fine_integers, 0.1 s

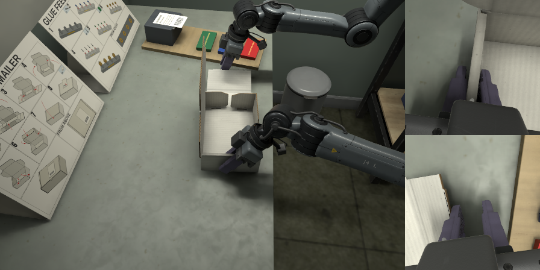R 582 -283 42, 26 -3 -97, -8 -100 0, 26. L 612 125 31, 60 5 -80, -10 -99 -13, 18. Base. Camera 689 629 791, -2 -63 -78, -100 3 0
58239,-28253,4157,30962,-1301,4092,2642,61172,12546,3129,-28854,2127,-9492,1789,0,0,0

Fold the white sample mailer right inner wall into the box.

58294,-26560,6457,31002,-1176,4139,3515,61053,12451,2713,-28551,2222,-9476,1365,22,5,1
